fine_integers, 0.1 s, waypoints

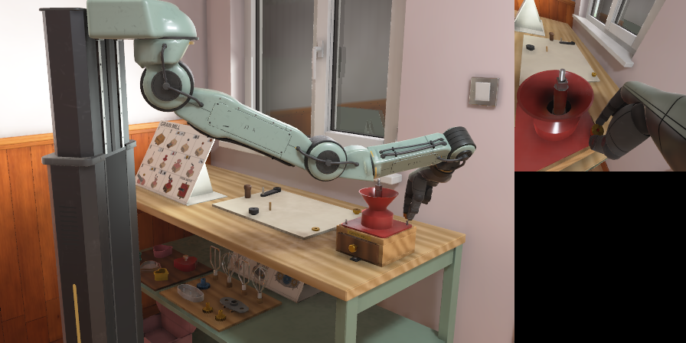R 663 319 123, -26 -4 -97, -13 99 0, 10, tips 19 35 148, 21 74 150, 8 54 76, -13 52 67. Base. Camera 514 -1148 573, -19 95 -23, 98 19 0
66298,31939,12251,1885,-28739,308,975,1927,3495,14829,2092,7394,15018,825,5366,7620,-1337,5212,6743,0,0,0

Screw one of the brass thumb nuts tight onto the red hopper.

66310,31924,11843,1834,-28772,283,0,2033,4725,14532,2329,6158,14613,820,5316,7699,-1336,5221,6746,52,-1,-9
